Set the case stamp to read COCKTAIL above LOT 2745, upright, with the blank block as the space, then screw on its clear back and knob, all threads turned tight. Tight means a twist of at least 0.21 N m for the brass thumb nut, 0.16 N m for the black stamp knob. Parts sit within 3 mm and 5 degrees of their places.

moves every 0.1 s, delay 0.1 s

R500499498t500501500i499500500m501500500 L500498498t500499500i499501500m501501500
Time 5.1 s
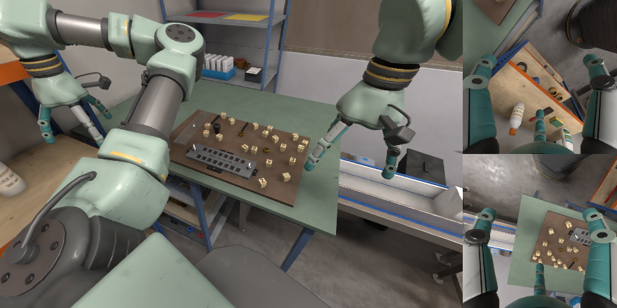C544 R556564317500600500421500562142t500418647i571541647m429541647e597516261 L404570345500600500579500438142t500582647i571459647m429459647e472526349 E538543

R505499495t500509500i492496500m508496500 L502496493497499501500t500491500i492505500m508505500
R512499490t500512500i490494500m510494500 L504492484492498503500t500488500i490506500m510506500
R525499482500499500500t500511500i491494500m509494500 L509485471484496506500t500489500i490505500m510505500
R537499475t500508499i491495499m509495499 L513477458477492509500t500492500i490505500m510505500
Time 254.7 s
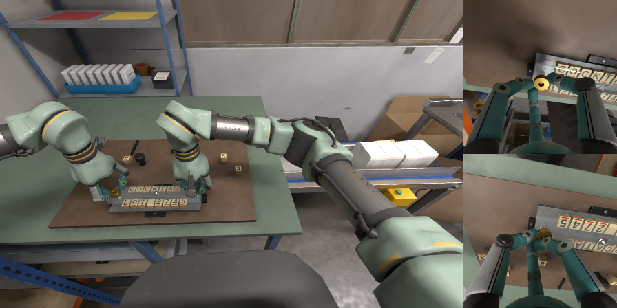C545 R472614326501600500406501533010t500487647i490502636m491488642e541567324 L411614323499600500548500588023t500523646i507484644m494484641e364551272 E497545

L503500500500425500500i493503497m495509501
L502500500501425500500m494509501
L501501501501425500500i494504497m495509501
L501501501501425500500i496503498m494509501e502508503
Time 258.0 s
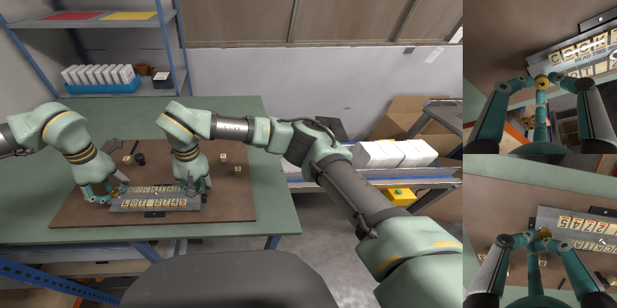C545 R472614326501600500406501533009t500488647i490502637m491488642e540567324 L411614324500600500599500483024t500524646i511487646m483491645e364547272 E497545

L501499500500562500500m502501499
L501499499500549500500
L501499499500531500500
hold
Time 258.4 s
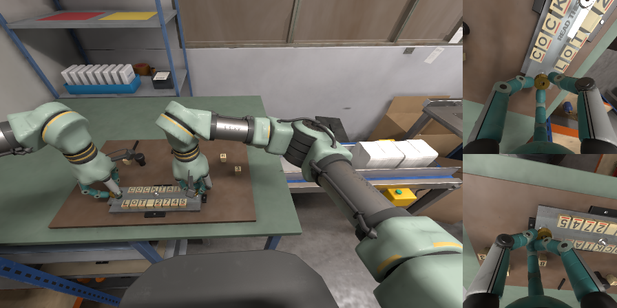C545 R472614326501600500406501533009t500488647i490502637m491488642e540567324 L411614324500600500576500435024t500524646i511487646m482492645e364545272 E497545

L500499499
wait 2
Lt500496499i496505498m503501499
Lt500491497i489509494m509505496
Lt500485493i482513488m517509491
L500499499500501500500t500484493i481514487m518510490
L500499499500507500500
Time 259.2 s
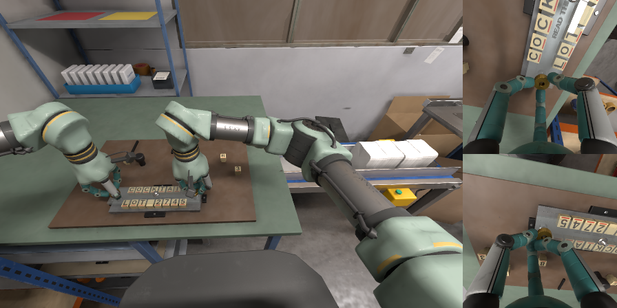C545 R472614325501600500406501533009t500488647i490502636m491488642e540567324 L411614324500600500575500433022t500522646i509487646m484492645e364544272 E497545

L500498499500514500500t500482491i480516485m519511488
L500498499500522500500t500480490i478517483m522513486
L500498499500529500500t500481490i480517484m521511487
L500498499500533500500t500485493i485515488m518508490
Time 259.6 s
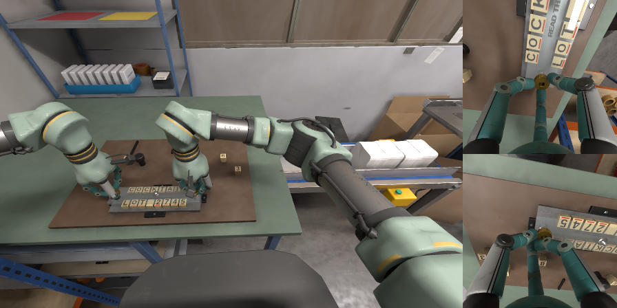C545 R472614325501600500406501533009t500488647i490502637m491488642e540567324 L411614324500600500561500421021t500522645i507486645m483494645e364544272 E497545

L500498499500534500500i487516489m518506490
L500498499500533500500t500484492i487519488m520505489
L501498499500531500500t500481491i486522487m524505488
L502497500500526500500t500479490i483524484m525505487
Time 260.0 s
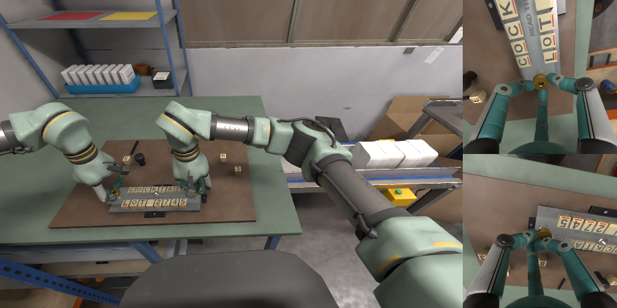C545 R472614326501600500406501533009t500487647i490502636m491488642e541567324 L411614324500600500526500404020t500521645i505484644m484498643e365543272 E497545

L503497500501521500500t500479489i483526482m525503486
L502497500501514500500i486527483m526502486
Li489528485m527500486
Li491529485m527499486
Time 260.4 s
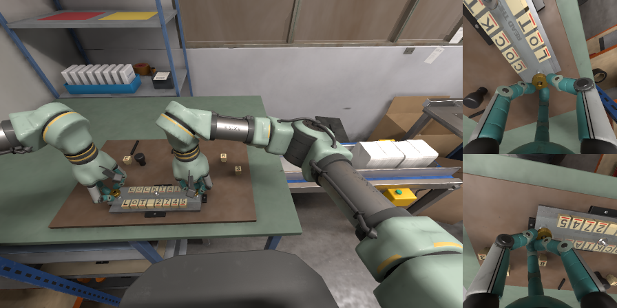C545 R472614326501600500406501533010t500487647i490502636m491488642e541567324 L411615324500600500503500400018t500520645i500484642m486501643e365542272 E497545

Lt499479489i492529486m524497488
Li488522487m523505486
hold
hold
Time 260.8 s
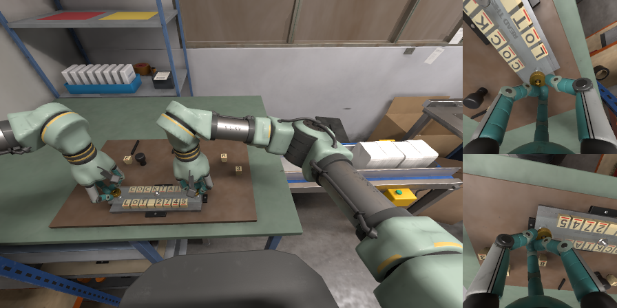C545 R473614326501600500406501533010t500487647i489501636m491488642e542567324 L411615324499600500502500400012t500517644i493490637m489502642e365542272 E497545

Lt500481490i495518491
hold
Lt500485493i494511493m516505490
Lt500495498i499505498m506501497
Lt500501500i501500500m500499500
Lt500502499i503499500m499498500
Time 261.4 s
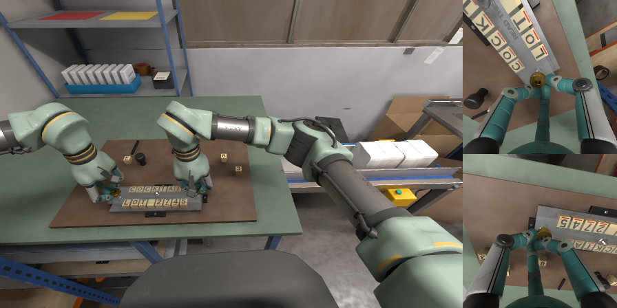C545 R473614326501600500406501533010t500487647i490502636m491488642e542568324 L411614324499600500502500400015t500519645i490491637m487504642e365542272 E497545

Lt500502499i504498501m499497500
Lt500502499i506498501m499497499
Lt500505501i522494508m496490502
Lt500507502i532496510m494488503
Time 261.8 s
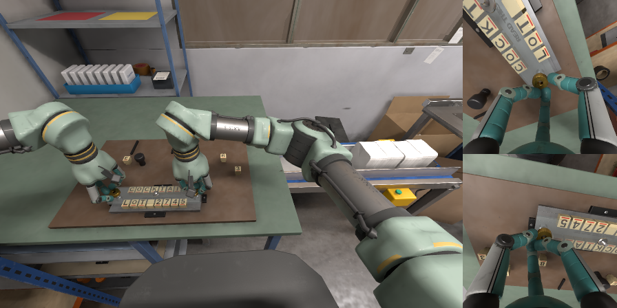C545 R472614326501600500406501533009t500488647i490502636m491488642e541568324 L411614324500600500502500400022t500524645i494487636m481500643e365542272 E497545

Lt500507502i536495511m493487504
Lt500502501i531497507m498491502
Lt500497500i509501502m500496501
Lt500495500i496503500m502499500
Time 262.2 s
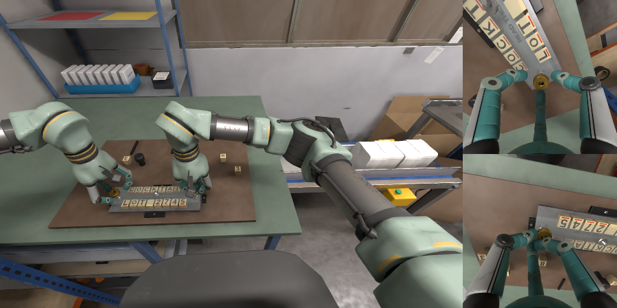C545 R472614326501600500406500533009t500488647i490502636m491488642e540568324 L411614324500600500502500400043t500528646i530484647m477487646e365542272 E497545

Lt500497500i491504499
L500499499
hold
hold
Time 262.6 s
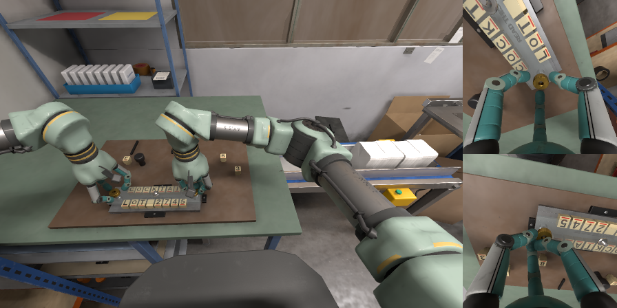C545 R472614326501600500406500533009t500488647i490502636m491488642e540568324 L411614324500600500502500400035t500525646i522487646m478488646e365542272 E497545

hold
hold
L499500499
L498500499
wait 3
R496500498i492489490m529498482 L500499499500498500500
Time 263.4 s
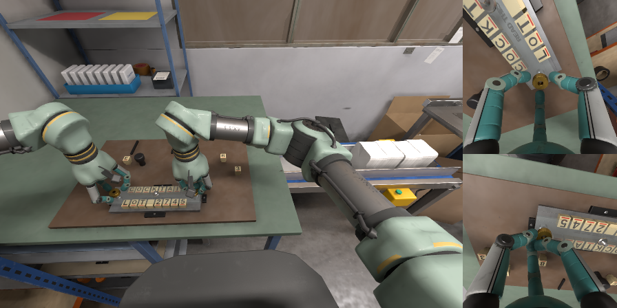C545 R472614326501600500406500533009t500488647i490502636m491488642e540568324 L411614324500600500502500400035t500525646i522487646m478488646e365542272 E497545

R496499498t500517489i500494497m521502488 L500499498500495500500
R496497498t500500496i517504506m504512499 L500499498500491500500
R496496498t500488499i529511509m489521504 L500499498500488500500
R497494497t500488500i529511510m486522505 L500499499500485500500
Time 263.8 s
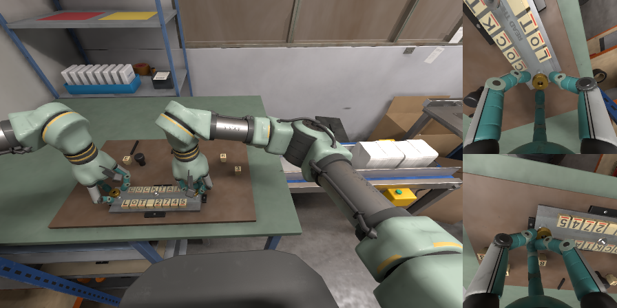C545 R472613326500600500406500533007t500483646i499504638m489493641e540567324 L411614324500600500511500401035t500525646i522487646m478488646e365542272 E497545

R498496497t500490501i528512509m486519506 L500499499500482500500
R500498497t500496501i525510507m492512503 L501498499500479500500
R501499498i523509506m498505501 L502498499500477500500
R502500498 L502499498500475500500
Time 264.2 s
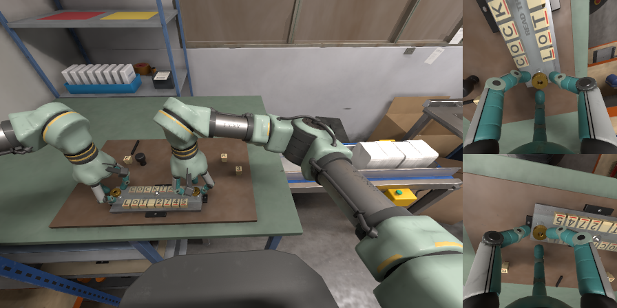C545 R472612325500600500406500533040t500474647i527515647m477514647e541566324 L411614324500600500534500406035t500525646i522487646m478488646e365543272 E497545

R501498498500499500500i498500500m501499500 L502499498500474500500
R501498499500493500500i491497499 L501499498500474500500
R501498499500485500500 L501499498501474500500
R501499499500473500500 L501499498501475500500
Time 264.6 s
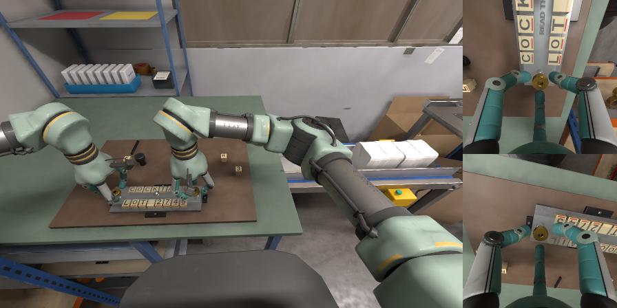C545 R472612325500600500403500526038t500474647i525514647m477513647e541566324 L412615324500600500561500421035t500525646i522487646m478488646e365544272 E497545

R501499499500464500500 L502499499500475500500
R501500499500456500500 L502499499500476500500
R502500499500451500500 L501499499500477500500e502500503
R502501499500451500500 L501499499500479500500
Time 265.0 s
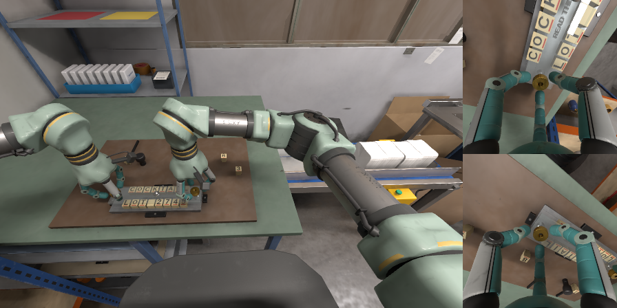C545 R472613325500600500404500470037t500474647i523513647m477513647e541561324 L412615323500600500583500445035t500525646i522487646m478488646e365545272 E497545

R501502499500453501500 L501499498500481500500m499500500
R501503499500459501500 L501499498500483500500
R501504499500465500500e500499500 L501499498500485500500
R501503499500475500500e500499500 L501498499500488500500
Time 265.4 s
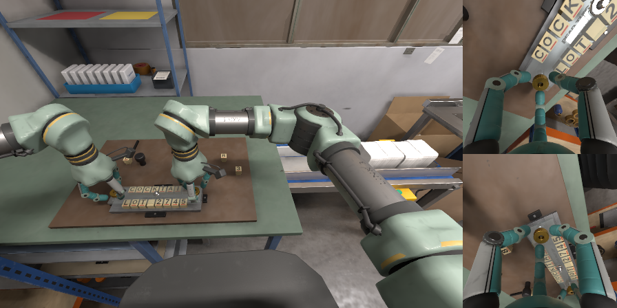C545 R472614325500600500426500433037t500474647i523513647m477513647e542558325 L412615323500600500592500461035t500526646i522487646m477488646e365546272 E497545

R501502499500483500500 L501498499500492500500
R501501499 L501499499500495501500
hold
hold
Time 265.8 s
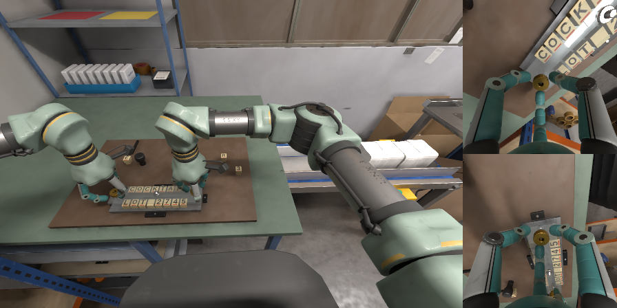C545 R472615325500600500437500422037t500474647i523513647m477513647e542558325 L412615323500600500595500468035t500526646i522487646m477487646e365546272 E497545

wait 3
L502498499
hold
Li501500500
L502498499
hold
hold
R501498498 L502498499
R500498497t500505500i495497500m505498500 L503498500t500496500i497502500m503501500
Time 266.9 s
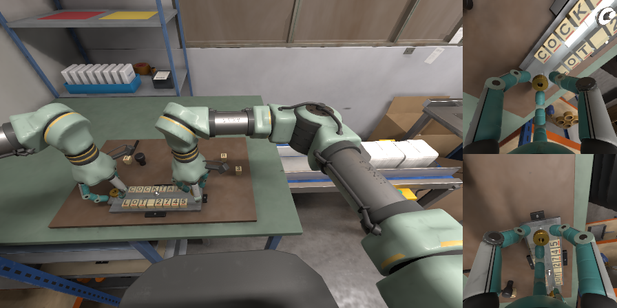C545 R472615325500600500437500423037t500474647i523513647m477513647e542558325 L412615323500600500595500468036t500526646i523487646m477487646e365546272 E497545

Rt500506500m505497500 Li496502500m504502500
Rt500506500i495497500m505497500 Lt500495500i496502500
R501499498t500506500i494497500m505497500 Lt500495500i496502500m504502500
Rt500506499i494497499m506497499 Lt500495500i496502500m504502500
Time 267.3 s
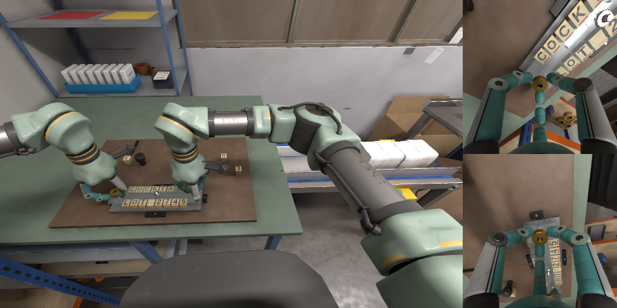C545 R471614325500600500437500423025t500480647i518510647m482510647e542558325 L412615324500600500595500468027t500520647i519489646m481489646e365546273 E497545

Rt500505498i494496497m506496497 Lt500501500i496502500m504502500
Rt500514493i483490490m518490490 Lt500499500i499500500m501500500
Rt500523487i473484481m528484480 L501499499t500490495i489507494m512507494
Rt500525485i471483478m530483477 Lt500480490i478513486m522513486
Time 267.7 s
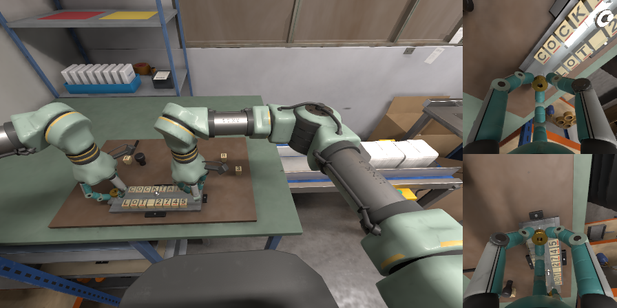C545 R471615325500600500437500423021t500482647i516509646m484509646e542558325 L413615323500600500595500468023t500519646i516491646m483490646e365546273 E497545

Rm530483478 Lt500475486i471517479m529517479
Rt500524486i471483479m529483479 Lt500478488i475514483m526515482
Lt500483492i480511488m520512488
Lm520513488
hold
L501498499501501500500
R501498499500505500500 L501498499501505500500
R501498499500510500500 L501498499500511500500
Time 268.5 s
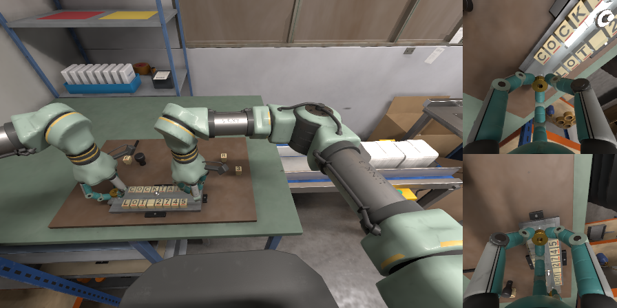C545 R471615325500600500436500423020t500482646i516509646m484509646e542558325 L413615323500600500594500467021t500518646i516491646m483490646e365546272 E497545

R501498499500517500500 L501498499500517500500
R502498498500522500500 L501498499500522500500
R502498498500524500500 L501498498500524500500t500482491i480514488m523511487
R502498498500524500500i469487479m526479479 L501498498500523500500t500479489i479516485m527511484
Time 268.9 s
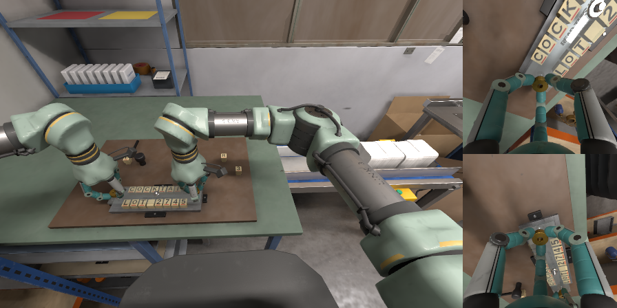C545 R471615325500600500420500440021t500482646i518506646m487512646e542560324 L413615323500600500584500446021t500518646i514489646m481493646e365545272 E497545

R502498498500520500500 L501498498500519500500t500477487i478519482m530511481
R501498498500516500500i467490479m523476480 L501498498500515500500t500476487i478521482m532511480
Ri467491480m523474479 L501498498500510500500i479523482m533509480
Li480524482
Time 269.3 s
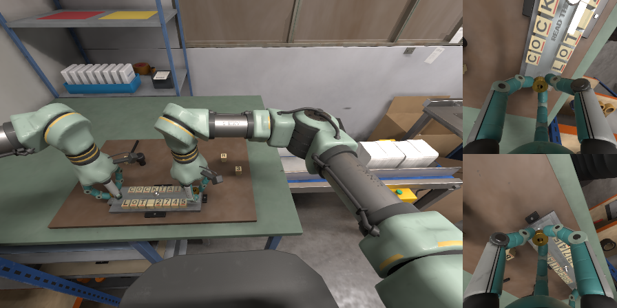C545 R471615325500600500410500456020t500482646i518504646m487514646e541561324 L413615323500600500572500431021t500518646i512486645m481495646e365544272 E497545

R501498499i467494481m522472479 Li480526481m533507480
hold
Ri467496481m522471479 Li479527480m532506481
Rm522470478 Li479528480m532505481
Ri466497480m521469478
R501498499501502500500 Lt499477487i480529480m533504481
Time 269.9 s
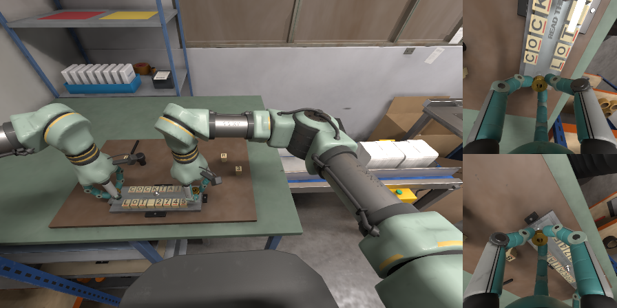C545 R472615325500600500410500457020t500482646i517504646m487514646e542561325 L413615323500600500571500430021t500518646i513487646m482495645e365544272 E497545

R501498500501505500500t501524487i466498481m521469478 L502498499500504500500
R501498500500509500500 L502498499500508500500t499476487i480530479m533503481
R501498500500511500500t501524486i466499481m521467477 L502498499500511500500
R501498500500512500500 L502498499500512500500t499477487i480532479m533502482
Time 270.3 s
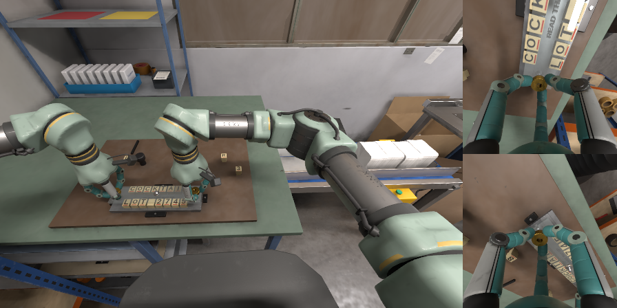C545 R472615325500600500406500465020t500482646i517504646m487514646e542562325 L412615324500600500566500425020t500517646i514486646m484495645e365544272 E497545

Rt501524486i466501481m520466477 L502498499500509500500
R501498500500506501500 Lt499477487i481534478m532500482
Rt501525486i469497482m519465477
Rt501525486i481484486m522473478 Lt499477487i481535477m531498483
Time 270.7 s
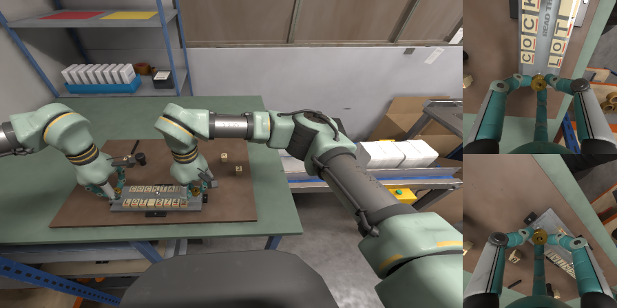C545 R472615325500600500404500471016t500485645i491515635m490488637e543563324 L412615323500600500562500421020t500517646i515486646m484495645e366544272 E497545

Rt500522488i498479495m522505491 Lt499477486m531498483
Ri504487501 Lt499477487m532497483
Rt500521488i501489499m522504490 Lt499480488i472525476m533499481
R497498497500499500500t500519489i501492500m519502491 Lt499493496i494500498m516506492
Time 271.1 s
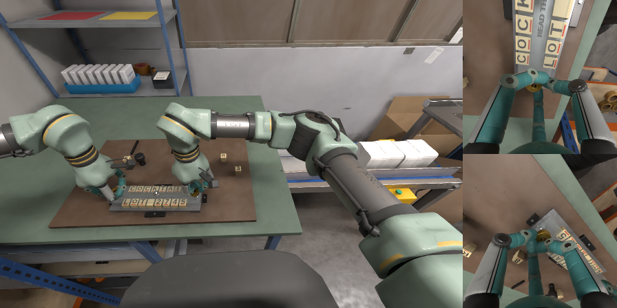C545 R472614326500600501404500472009t500487645i490504633m492489639e542563325 L412615322500600499562499421011t500508642i511514636m490488644e365544272 E497545

Rt500508494i510499505m509508498 Lt500505502i510492507m498502500
Rt500494500i524508511m493517505 Lt500507503i513490508m495501502
Rt500488501i529511513m485521508 L503497505t500506502i513490507m494500501
Rt500488501i532512513m484522508 Lt500504501i509492504m496499500
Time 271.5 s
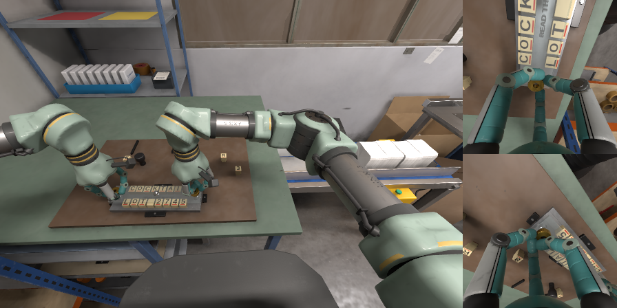C545 R471613326499600501404500471009t500481645i500505637m487498642e541562325 L412615323500600499561499421024t500516645i522506643m481492646e365544272 E497545

Rt500492501i531513511m486518505 Lt500506500i503490502m497497499
Rt500498500i534513511m496508501 Lt500508501i500489502m497496500
Ri534514510m500502500 Lt500507501i499490502
Ri534515510m502499500 Lt500504501i498492501
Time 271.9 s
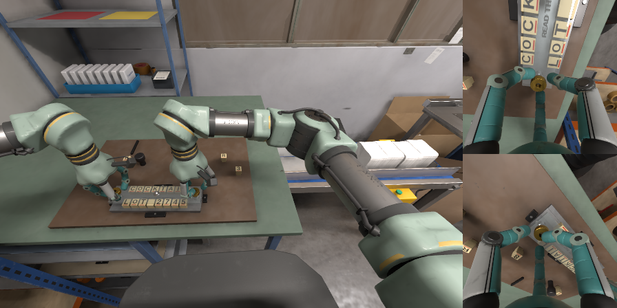C545 R471613326499600501404499471029t500474646i512508640m476514647e542561325 L413615323500600500561500421034t500525646i524493646m478488646e365544272 E497545

R502506495i535516510m502499500 Li499494501
Ri537517510
Ri539517510
Ri541519510 Li500499500
Ri542519509
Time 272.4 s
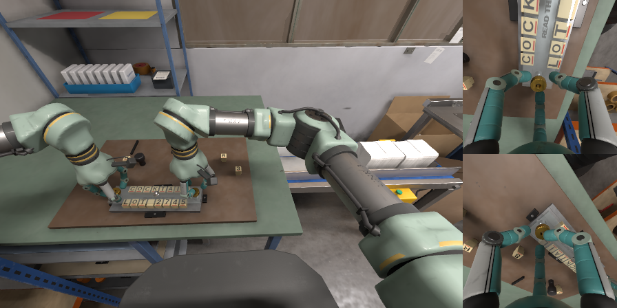C545 R471612326499600501404499471029t500474646i514508641m478513647e542561324 L412615323500600500561500421036t500526646i523488647m478487646e365544272 E497545

Ri542520509 Li500499500
Ri543520508
Ri544520508
Ri544521508
Ri545521507
Ri546521507
Ri546522507 L501498498
Ri547522506
Ri548522506
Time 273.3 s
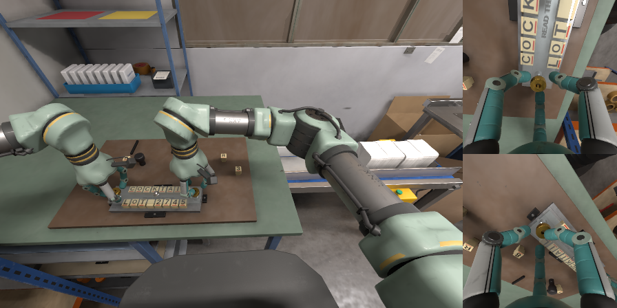C545 R471612326499600501404499471034t500474646i520510643m478513647e541561324 L412615323500600500561500421036t500526646i522487647m478487646e365544272 E497545

Ri545522505
Ri511506502
Ri474489499 L501498500
Ri467485498
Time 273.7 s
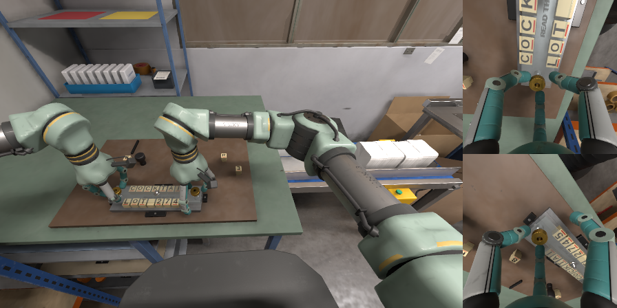C545 R471615325500600500404500471054t500474646i547524650m478513647e542563325 L413614323500600500561500421036t500526646i522487647m478487646e365544272 E497545

Ri476489497
Ri488495498
Ri493497499
Ri492496498
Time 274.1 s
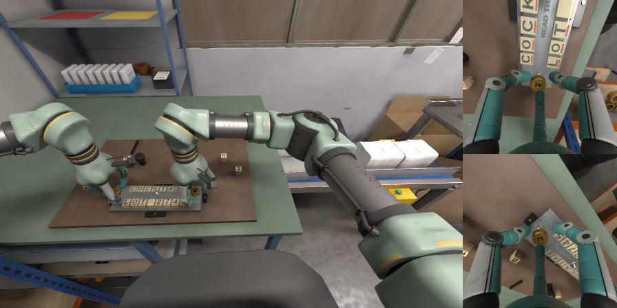C545 R471615325500600500404500471040t500474646i528515648m478513647e542563325 L413614323500600500561500421036t500526646i522487647m478487646e365544272 E497545

Ri492496498
Ri491496497
Ri490495497 Lt500499500i499500500m501500500
Ri489495496 Lt500498499i496502498m503502499
Ri488495496 Lt500499500i499500500m500500501
Ri488494495 Lt500498499i497502499m502501499
Ri487494495 L501498499t500496499i494504498m505503498
Ri486493495 L501492499t500501501i501500501m500500501
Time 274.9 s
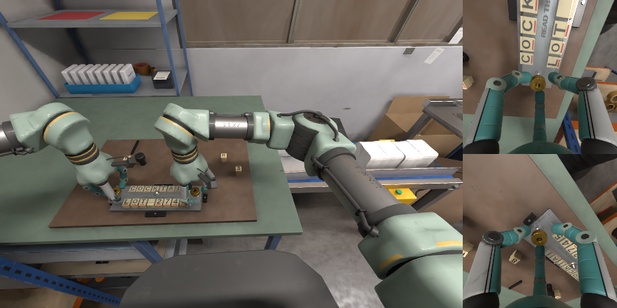C545 R471615325500600500404500471034t500474646i520512645m478513647e542563325 L413614324500600500561500421028t500522645i519489646m481489645e365544273 E497545

Ri488494496 L501486499i502499501m498499501
R501498499500496500500i502501501 L501480501500493500500i503498501
R501497499500491500500i503501501 L502479504500483500500t500503500i503498500m497498500
R501497499500481500500i503502502 L502483509500468500500t500506500i506497500m494497500
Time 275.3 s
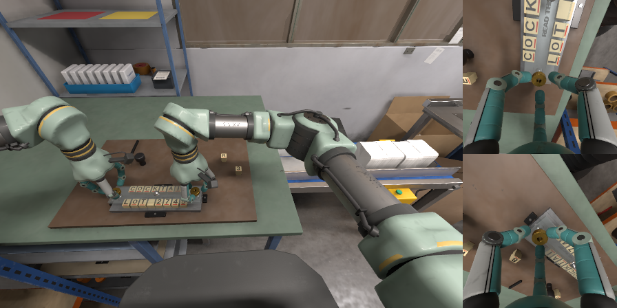C545 R471614325500600500406500467033t500474646i519511645m478513647e542562325 L413609324500600500567500425035t500526647i522487647m479488646e365542272 E497545

R501498499500471500500i503501501 L503490514500455501500
R502499499500465500500 L502496517500443501500i503498500
R502500499500465500500i502501500 L503498520500436500500
R501500498500472500500 L503499520500433500500
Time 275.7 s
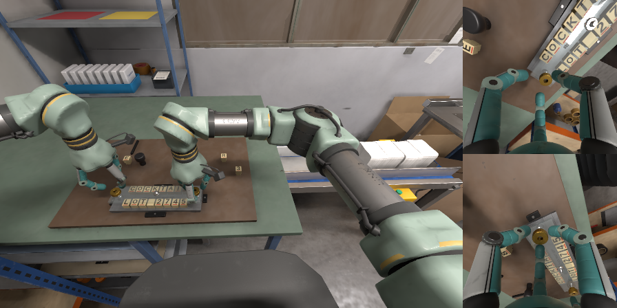C545 R471614325500600500427500432035t500474646i522513646m478513647e542559325 L413607331500600500599500487045t500531647i527485647m473485646e368543276 E497545

R501500498500480500500t500501500i498499500m502498500 L502499520500432500500
R501499498500489500500t500504500i496498500m504497500 L502499520500431500500
Rm504497500 L502498520501431500500
R501499499t500504500i496498500m505498500 L503498521501431501500
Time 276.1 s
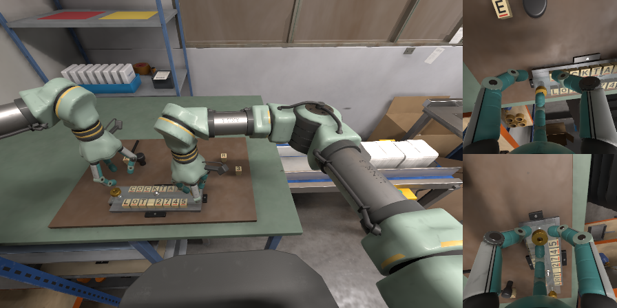C545 R471615325500600500437500422028t500478646i519511646m481511647e542557325 L413607338500600500577500564046t500531647i527485647m473485646e371546281 E497545

Rt500504500i496498500m505498500 L503499521500431501500
Rt500504501m505497500 L503499521500431500500
Rt500501500i498499499m503498499 L503499520500431500500
Rt500510495i486492492m515491492 L503498520501431500500
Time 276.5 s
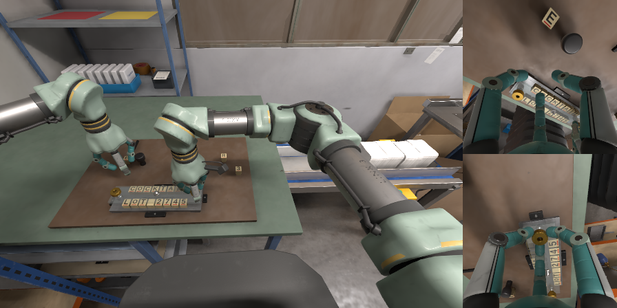C545 R471615325500600500437500422024t500480647i517510647m483510647e542557325 L414607346500600500505500600046t500531647i527485647m473485646e375549286 E497545

Rt500519489i475486484m525485483 L503498520500431501500
R502499499500503500500t500523487i471483480m530483478 L503498520500431501500
R502499499500508501500 L503498521500431500500
R501498499500514501500t500521488e500510499 L503499521501432500500
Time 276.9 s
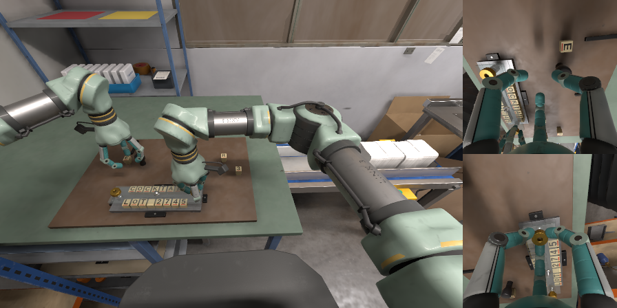C545 R471615324500600500434500424021t500482645i516509646m485509646e542558325 L415607352500600500438500578046t500531647i527485647m473485646e379552291 E497545

R501498499500520500500m528483479 L502499520501432500500
R501498498500523500500i471485480 L502499519500434501500
R502498498500525500500 L503498518500438500500
R502498498500523500500i469489480m525480480 L503498514500448500500
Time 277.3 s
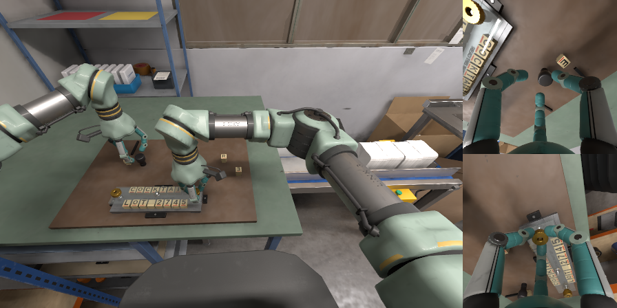C545 R471616324500600500418500443021t500482645i519506646m488512645e542562324 L415608359500600500401500511046t500531647i527485647m473485646e384556296 E497545

R502498498500521500500m523478481 L503498511501460500500
R501498498501516500500i467492480m522476481 L502502506500475501500
R501498499501510500500 L501506502
R501498500500505500500i468494481m522473479 L501507500500496500500
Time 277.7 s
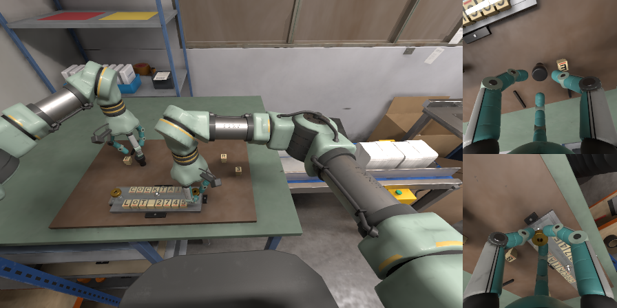C545 R471616324500600500408500461021t500482645i518504645m488514646e541563324 L415609363500600500403500474046t500531647i527485647m473485646e387558299 E497545

Ri468496481m521472479
L501500499
Ri467497481m520471479
hold
Rt501521488i466498481m520469479
R500498500
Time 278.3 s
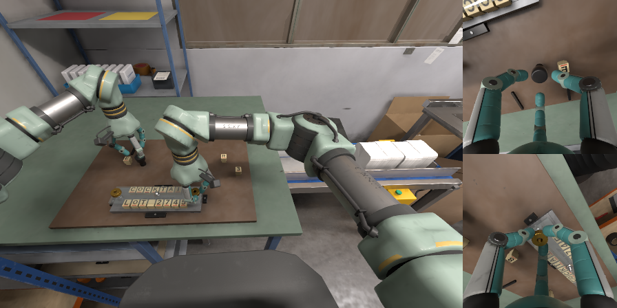C545 R471616324500600500408500462020t500482645i517504645m487514646e541563324 L415610363500600500404500473046t500531647i527485647m473485646e387559298 E497545

R498498499t501521488i466500481m519468478
R497498499501502500500
R496498499501504500500t501522488i466501482m519468478
R496498499501505500500
R497498499500507500500t501524487i471495483m519469478
